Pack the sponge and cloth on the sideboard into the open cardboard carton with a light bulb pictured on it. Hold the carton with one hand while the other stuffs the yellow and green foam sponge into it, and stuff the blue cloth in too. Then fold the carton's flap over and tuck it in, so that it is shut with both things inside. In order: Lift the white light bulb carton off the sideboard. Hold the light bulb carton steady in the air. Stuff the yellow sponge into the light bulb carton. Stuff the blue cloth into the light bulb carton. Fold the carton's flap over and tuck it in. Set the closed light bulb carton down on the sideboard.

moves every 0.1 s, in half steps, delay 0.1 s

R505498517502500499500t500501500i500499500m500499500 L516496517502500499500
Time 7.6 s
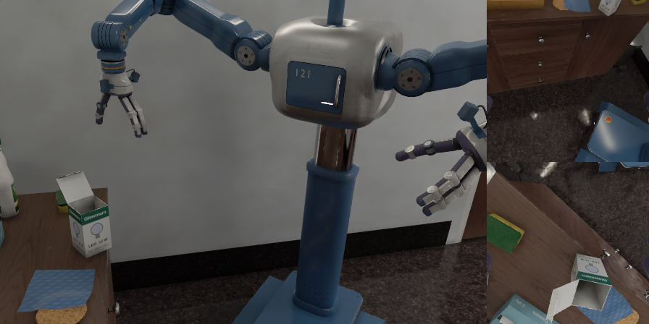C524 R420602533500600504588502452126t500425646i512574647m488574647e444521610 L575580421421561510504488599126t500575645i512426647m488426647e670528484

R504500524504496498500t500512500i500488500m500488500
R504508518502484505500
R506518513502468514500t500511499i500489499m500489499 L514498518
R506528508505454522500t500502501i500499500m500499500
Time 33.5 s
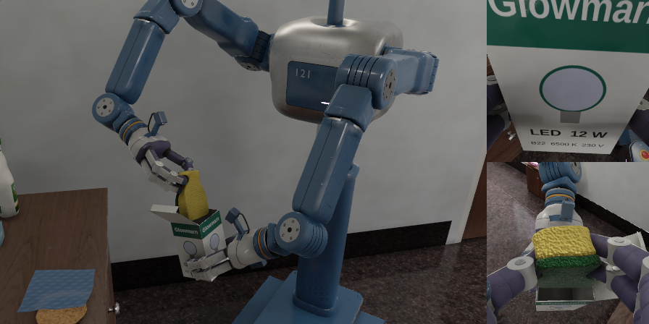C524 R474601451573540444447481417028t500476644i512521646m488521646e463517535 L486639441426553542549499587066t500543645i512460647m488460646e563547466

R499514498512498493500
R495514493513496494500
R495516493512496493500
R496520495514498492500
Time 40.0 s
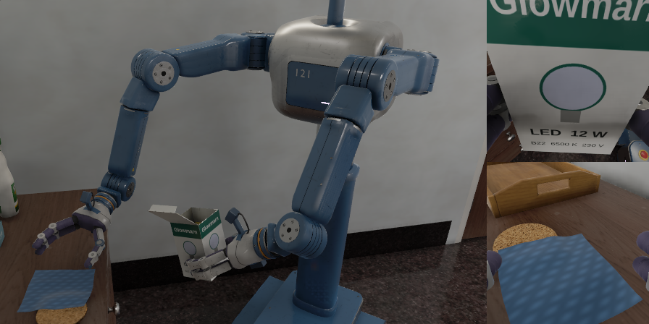C524 R404655460470530410405492529114t500434645i512565646m488565647e449562537 L486639441427553542549499587066t500543645i512460647m488460646e563547466

R497540479 L502496505
R499540483
R501532493500502500500
R505524502
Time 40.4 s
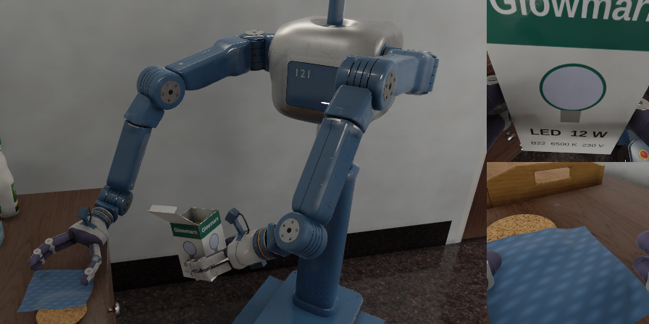C524 R403663455469529409405491529114t500434645i512565646m488565647e453574534 L486640441427553542549499587066t500543645i512460647m488460646e563547466

hold
R503500507
hold
hold
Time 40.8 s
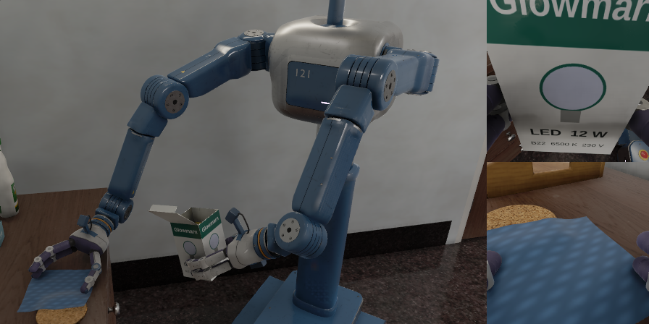C524 R403668454469529410405491530114t500434645i512565646m488565647e454578534 L486639441427553542549499587066t500543645i512460647m488460646e563547466

hold
R504498505
R504500505
R505500507
R505502507
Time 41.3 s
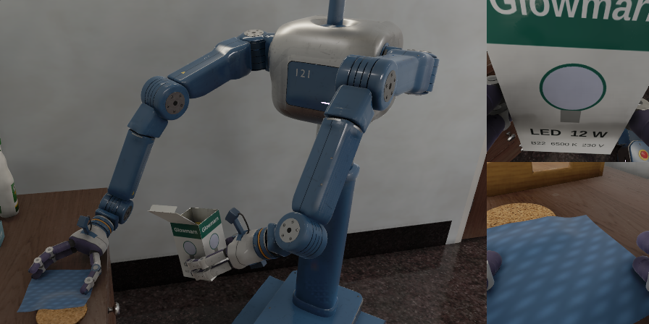C524 R403668454469529410405491530114t500434645i512565646m488565647e455579534 L486639441427553542549499587066t500543645i512460647m488460646e563547466

hold
R505502507
hold
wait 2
R505504507
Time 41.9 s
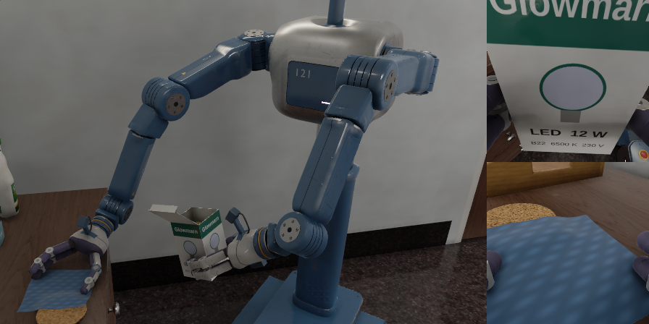C524 R403668454469528409405491530114t500434645i512565646m488565647e455580534 L486639441427553542549499587066t500543645i512460647m488460646e563548466

Rt500499500
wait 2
Rm500501500
Rt500505500i500494500m500495500
hold
R504502505i500494500m500495500
Rt500504500i500494500m500494500
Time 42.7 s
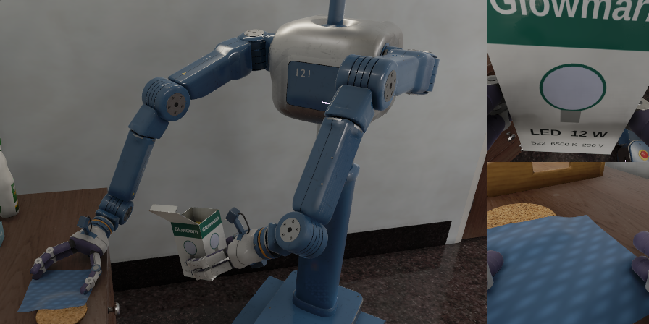C524 R403668454469528409405491530108t500436645i512561646m488563646e455580534 L486639441427553542549499587066t500543645i512460647m488460646e563548466

R503502507i500494500m500494500
Rt500503500i500494500m500494500
Rt500504500i500494500m500494500
Rt500504500i500494500m500493500
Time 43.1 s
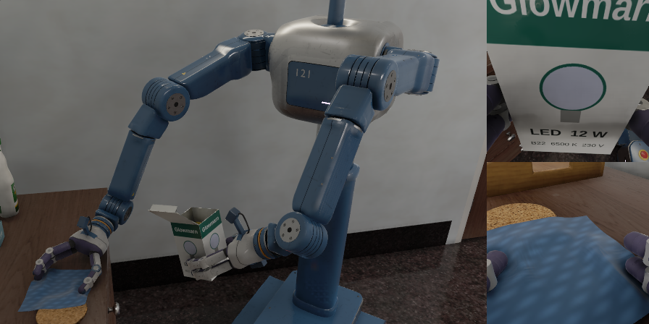C524 R403668454469528409405491530099t500440645i512553646m488558646e455580534 L486639441427553542549499587066t500543645i512460647m488460646e563548466

R505504507503500501500t500504500i500494500
Rt500504501i500494501m500493501
Rt500505501i500494501m500493501
R503502507501500502500t500505500i500495500
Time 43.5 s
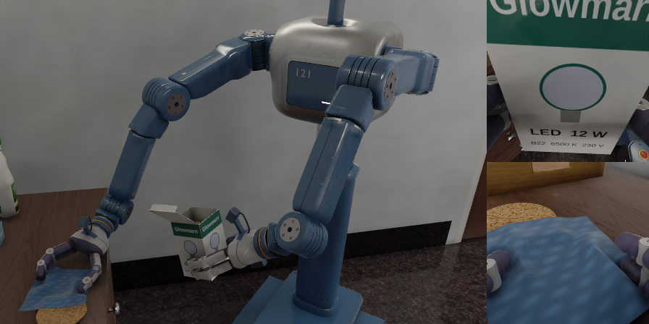C524 R403668454468529410405491530090t500443645i512546647m488553646e455580534 L486639441427553542549499587066t500543645i512460647m488460646e563547466

Rt500505500i500495500m500494501
R505504507503498501500t500505500i500495500m500494500
Rt500505500i500495500
R504504509503500501500t500506500i500495500m500495500
